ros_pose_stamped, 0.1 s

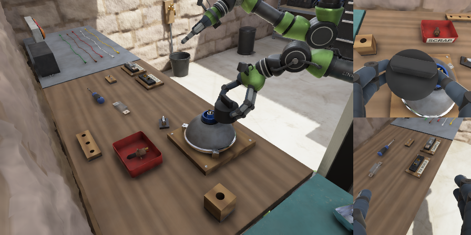R 530 -431 283, 62 -44 -65, -57 -82 0, 126, tips 0 -75 146, 12 74 147, -12 74 147. L 528 -15 176, 72 20 -67, 26 -97 -1, 65, tips 0 42 145, 12 -41 146, -12 -41 147. Camera 782 540 589, -13 -79 -59, -98 21 -7
right_pose: {position: {x: 0.5304, y: -0.4307, z: 0.2835}, orientation: {x: 0.865, y: -0.272, z: 0.401, w: 0.128}}
right_gripper: {position: 0.1261}
right_thumb: {thumb_x: 0.0000, thumb_y: -0.0748, thumb_z: 0.1456}
right_index: {index_x: 0.0115, index_y: 0.0737, index_z: 0.1467}
right_middle: {middle_x: -0.0115, middle_y: 0.0736, middle_z: 0.1467}
left_pose: {position: {x: 0.5279, y: -0.0154, z: 0.1761}, orientation: {x: -0.905, y: -0.117, z: -0.404, w: 0.057}}
left_gripper: {position: 0.0654}
left_thumb: {thumb_x: 0.0000, thumb_y: 0.0415, thumb_z: 0.1452}
left_index: {index_x: 0.0115, index_y: -0.0408, index_z: 0.1465}
left_middle: {middle_x: -0.0115, middle_y: -0.0412, middle_z: 0.1468}

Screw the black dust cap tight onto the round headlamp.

right_pose: {position: {x: 0.5305, y: -0.4310, z: 0.2833}, orientation: {x: 0.865, y: -0.272, z: 0.401, w: 0.128}}
left_pose: {position: {x: 0.5468, y: -0.0447, z: 0.1863}, orientation: {x: -0.889, y: -0.205, z: -0.398, w: 0.092}}
left_gripper: {position: 0.0505}
left_thumb: {thumb_x: 0.0000, thumb_y: 0.0233, thumb_z: 0.1424}
left_index: {index_x: 0.0115, index_y: -0.0250, index_z: 0.1445}
left_middle: {middle_x: -0.0115, middle_y: -0.0253, middle_z: 0.1449}
